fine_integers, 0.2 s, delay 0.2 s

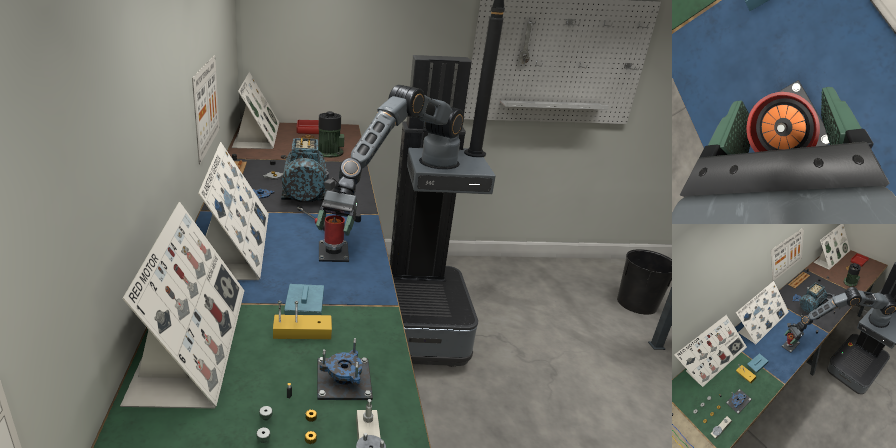R 643 -405 93, 69 -24 -68, -32 -95 1, 76. Base. Camera 2109 -397 840, -89 0 -45, -2 100 4
64282,-40507,9267,27242,-4430,11862,7630,0,0,0

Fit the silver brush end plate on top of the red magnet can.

62615,-39905,11714,27244,-4431,11859,7630,-3,0,5
